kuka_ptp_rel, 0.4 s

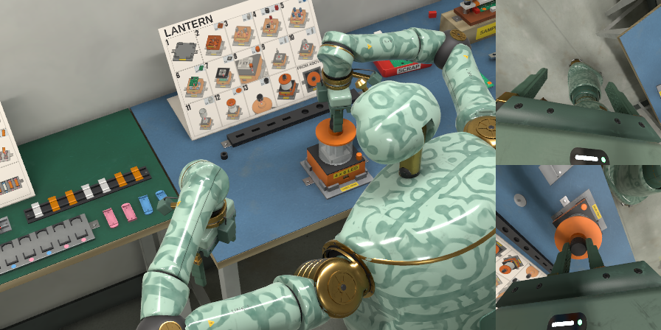R joints 105 45 -73 114 -132 133 149, 475 -192 164, 1 1 -100, -78 62 0, 29. L joints 150 74 -105 135 163 -126 126, 350 299 217, 0 0 -100, 32 -95 0, 110. Torso joints 204. Base. Camera -481 890 1471, 54 -46 -71, -69 -72 -7

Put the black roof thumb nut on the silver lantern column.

R: PTP_REL {A1 0.77, A2 0.09, A3 -1.06, A4 -0.01, A5 0.99, A6 -1.03, A7 -5.84}
R: GRIP(39.5)
